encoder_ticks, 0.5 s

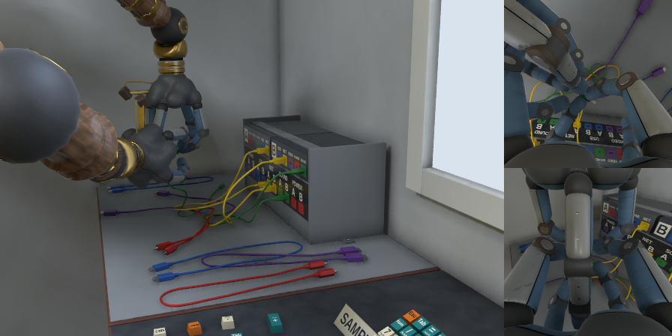R joints 47 70 -123 120 -46 -27 -118, 617 112 970, 54 83 -17, 53 -49 -70, 32, tips 0 -25 179, 26 0 179, 0 26 179, -24 0 180. L joints -58 106 113 110 -98 -63 -80, 631 146 964, 0 0 -100, -84 55 0, 4, tips 0 7 161, 115 0 177, 0 -17 162, -115 0 177. Torso joints 346. Base. Camera 460 -1056 1209, 27 93 -23, 96 -29 -3
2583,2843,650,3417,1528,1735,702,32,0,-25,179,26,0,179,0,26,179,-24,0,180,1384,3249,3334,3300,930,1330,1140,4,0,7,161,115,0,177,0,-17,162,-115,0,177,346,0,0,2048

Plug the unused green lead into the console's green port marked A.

2577,2844,652,3413,1531,1733,702,12,0,-16,179,16,0,179,0,14,178,-14,0,179,1383,3250,3331,3301,928,1328,1140,0,0,2,157,115,0,177,0,-8,156,-115,0,178,347,0,0,2048
